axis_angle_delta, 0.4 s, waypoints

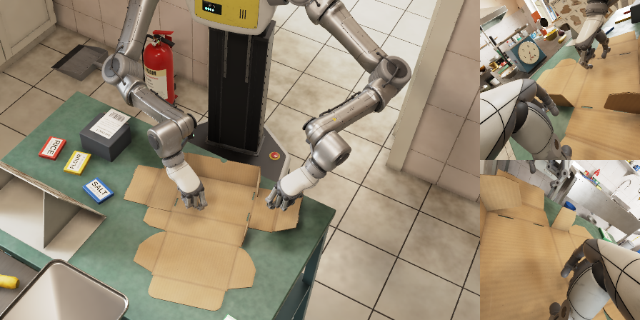R 691 78 841, 0 1 -100, 57 82 1, 29, tips 14 19 123, 17 80 124, 6 47 80, -11 44 71. L 664 345 910, 0 -11 -99, -74 67 -8, 34, tips 14 -16 126, 16 -86 127, 6 -47 80, -11 -43 71. Base. Camera 1778 467 2362, -64 -15 -75, -28 96 5

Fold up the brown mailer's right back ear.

right position: 4.2 -5.6 1.9; rotation: 0.69 0.12 -0.71 4.4; gripper: 2.6; thumb: 0.0 0.2 0.0; index: 0.0 -0.2 0.0; middle: 0.0 0.0 0.0; ring: 0.0 0.0 0.0
left position: 1.5 -9.9 1.9; rotation: 0.84 -0.08 -0.53 4.9; gripper: 3.8; thumb: -0.1 0.3 0.2; index: 0.0 -0.2 0.2; middle: 0.0 0.0 0.0; ring: 0.0 0.0 0.0
base: 0.0 0.0 0.0
